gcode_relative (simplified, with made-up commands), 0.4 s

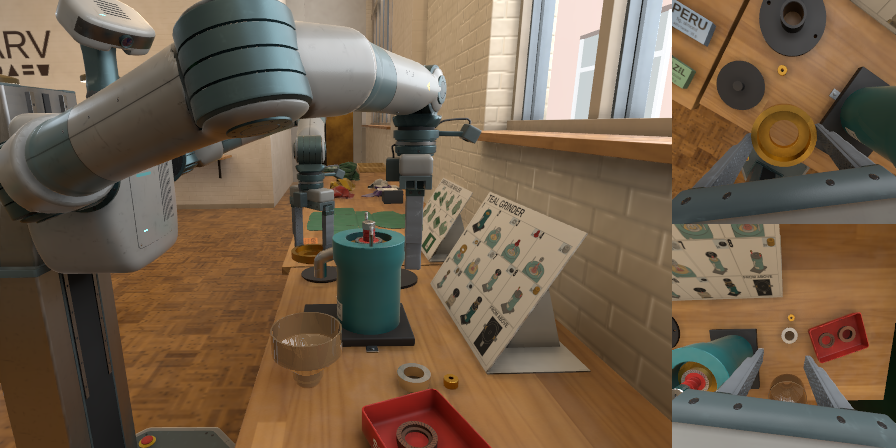R 630 -179 237, 0 1 -100, -16 -99 -1, 74. L 438 182 128, 0 0 -100, 65 -76 0, 111. Base. Camera 508 -823 449, -1 97 -24, 100 0 -2

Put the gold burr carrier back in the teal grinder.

T1 G91 G1 X3.0 Y-9.1 Z-96.0 A0.0 B0.3 C5.4 S74.2
T2 G91 G1 X9.1 Y-11.4 Z90.1 A0.0 B0.0 C0.0 S101.9
